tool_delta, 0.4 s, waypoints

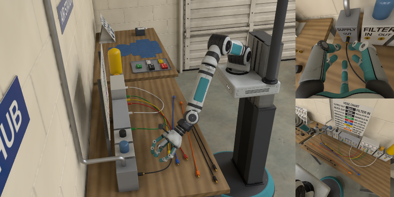R 2 978 1154, -69 60 -41, 32 76 56, 44, tips 0 -30 146, 29 -9 147, 18 25 147, -18 24 147, -29 -10 147. Base. Camera 1118, -3 49 87, 100 5 0

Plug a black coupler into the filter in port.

R531538466490482430499t500500500i501500500m500500500r500500500l500500500 B500500500
